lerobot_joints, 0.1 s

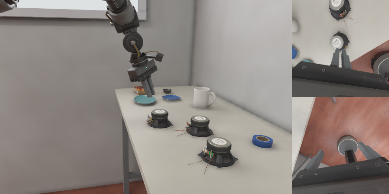R joints 134 -17 -129 74 -46 54 -172, 523 69 1159, 0 0 -100, 0 -100 0, 110. L joints 114 31 111 94 51 -1 -46, 361 750 977, 22 26 -94, -11 -95 -29, 9. Torso joints 763. Camera 790 45 1192, -52 81 -27, 84 54 1
{"right_j1.pos": 134.5, "right_j2.pos": -17.0, "right_j3.pos": -129.2, "right_j4.pos": 74.4, "right_j5.pos": -46.2, "right_j6.pos": 54.0, "right_j7.pos": -172.0, "right_grip.pos": 100, "left_j1.pos": 114.1, "left_j2.pos": 31.3, "left_j3.pos": 110.8, "left_j4.pos": 93.6, "left_j5.pos": 50.8, "left_j6.pos": -0.9, "left_j7.pos": -45.8, "left_grip.pos": 8, "t1.pos": 762.7}

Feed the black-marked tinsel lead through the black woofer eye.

{"right_j1.pos": 134.5, "right_j2.pos": -17.0, "right_j3.pos": -129.2, "right_j4.pos": 74.4, "right_j5.pos": -46.3, "right_j6.pos": 54.1, "right_j7.pos": -172.1, "right_grip.pos": 100, "left_j1.pos": 111.4, "left_j2.pos": 30.7, "left_j3.pos": 109.2, "left_j4.pos": 90.1, "left_j5.pos": 55.0, "left_j6.pos": -0.7, "left_j7.pos": -67.0, "left_grip.pos": 9, "t1.pos": 762.2}
